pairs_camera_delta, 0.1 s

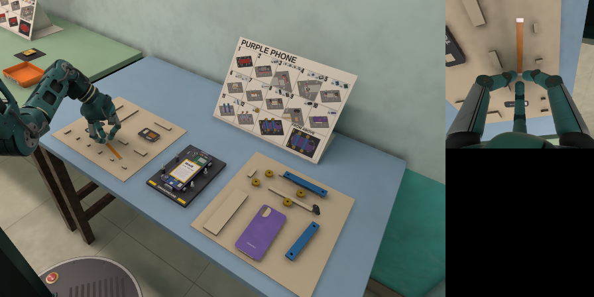R -384 -39 1016, -6 73 68, -98 10 -19, 12, tips 0 -14 153, 12 7 152, -12 7 153. Base. Camera 719, 6 -73 -68

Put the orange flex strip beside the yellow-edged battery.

position x=+0 y=+13 z=+11 rotation rx=+0.4 ry=-0.1 rz=-0.1 index index_x=+0 index_y=+0 index_z=+0 middle middle_x=+0 middle_y=+0 middle_z=+0 | base forward=+0 left=+0 turn_left=+0.0
